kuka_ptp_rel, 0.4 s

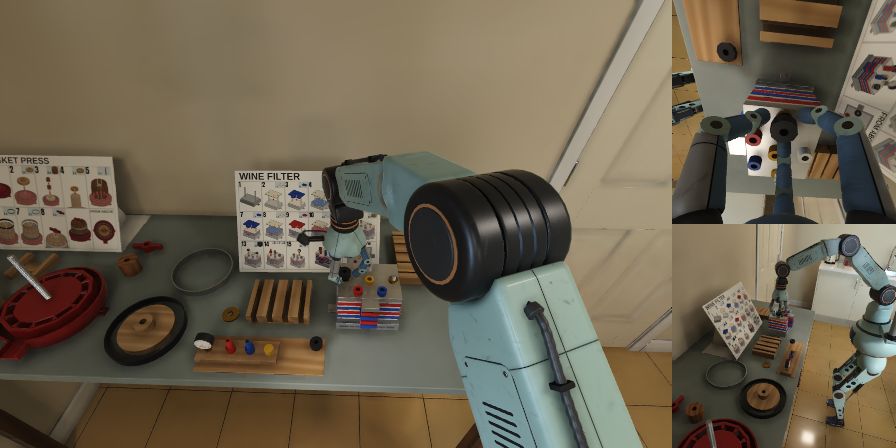R joints -20 40 74 -3 61 46, 560 206 997, 0 -1 -100, 91 -41 0, 37, tips 0 -26 146, 23 13 147, -23 13 146. Torso joints 304. Base. Head 1 40. Camera 56 212 1567, 77 2 -64, 3 -100 0

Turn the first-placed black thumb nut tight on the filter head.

PTP_REL {A1 0.13, A2 -0.19, A3 0.34, A4 0.31, A5 -0.51, A6 -48.25}
GRIP(37.5)
